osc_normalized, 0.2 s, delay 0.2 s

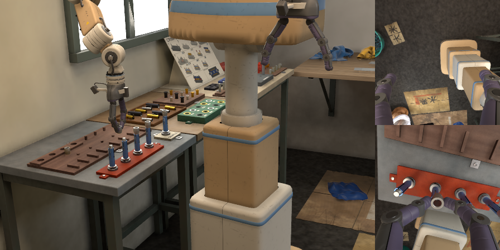R 129 -386 120, 0 0 -100, -96 -27 0, 14, tips 0 -16 146, 0 15 146. L 294 285 415, 0 0 -100, 0 -100 0, 126, tips 0 75 146, 0 -74 147. Base. Camera 1383 713 641, -79 -53 -30, -54 84 -3

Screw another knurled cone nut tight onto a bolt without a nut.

[0.000, 0.021, -0.015, 0.001, 0.000, 0.016, 1.00, 0.000, 0.000, 0.000, 0.000, 0.000, 0.000, 0.001, 0.003, -0.001, 0.000, 0.000, 0.000, -1.00, 0.000, 0.000, 0.000, 0.000, 0.000, 0.000, 0.000, 0.000, 0.000]
